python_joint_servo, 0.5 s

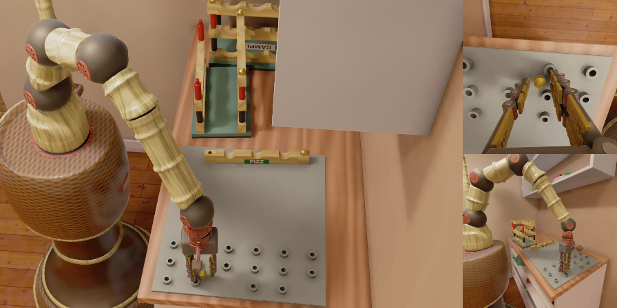R joints 31 23 37 85 0 34 -133, 526 -291 47, 0 0 -100, -98 -21 0, 38. Torso joints 237. Base. Camera 780 -1079 1484, -14 64 -76, 98 21 -1
arm.servo_j([0.534, 0.408, 0.653, 1.486, 0.007, 0.588, -2.327])
arm.gripper.move(0.038)
torso.move(0.237)
base.move(0.000, 0.000, 0.000)

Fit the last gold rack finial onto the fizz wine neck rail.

arm.servo_j([0.534, 0.408, 0.653, 1.486, 0.007, 0.589, -2.327])
arm.gripper.move(0.000)
